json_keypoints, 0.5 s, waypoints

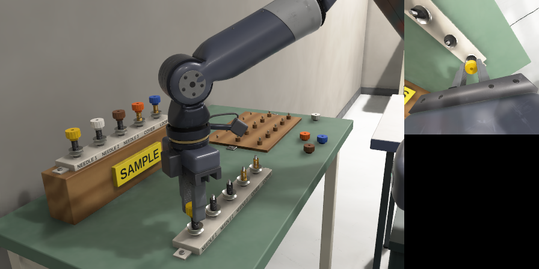R 446 453 64, 0 0 -100, -89 46 0, 25. Base. Camera 123 930 410, 50 -80 -35, -86 -51 -5
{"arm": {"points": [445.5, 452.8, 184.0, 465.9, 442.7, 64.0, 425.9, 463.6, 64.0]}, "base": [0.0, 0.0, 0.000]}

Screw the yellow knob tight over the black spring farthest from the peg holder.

{"arm": {"points": [445.5, 452.0, 184.1, 472.4, 438.3, 64.1, 419.2, 466.3, 64.1]}, "base": [-0.1, 0.0, 0.000]}
